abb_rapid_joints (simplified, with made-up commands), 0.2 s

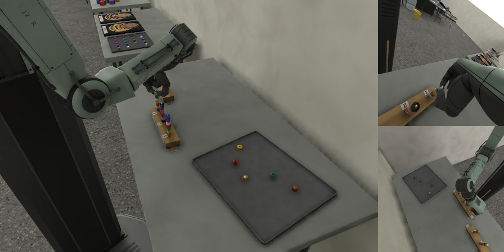R joints -93 10 94 38 -104 -86, -64 410 104, 0 0 -100, -99 -14 0, 0, tips 22 41 128, 25 68 130, 8 52 87, -13 49 77. Torso joints 772. Base. Camera 635 -65 594, -59 53 -61, 69 73 -3
MoveAbsJ [-93.2,9.8,93.6,38.1,-103.5,-85.6], v10, fine, tool0;
g_MoveTo 0.3;
Set_thumb [21.7,40.6,127.9];
Set_index [24.7,68.3,129.7];
Set_middle [8.4,51.8,87.0];
Set_ring [-13.4,48.8,76.8];
Set_torso [771.7];
Set_base [0.0,0.0,0.0];

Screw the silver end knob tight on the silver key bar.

MoveAbsJ [-93.0,9.0,94.4,38.0,-102.2,-83.7], v20, fine, tool0;
g_MoveTo 0.0;
Set_thumb [24.7,59.6,118.9];
Set_index [27.7,52.3,120.7];
Set_middle [8.4,51.8,83.0];
Set_ring [-13.4,48.8,73.8];
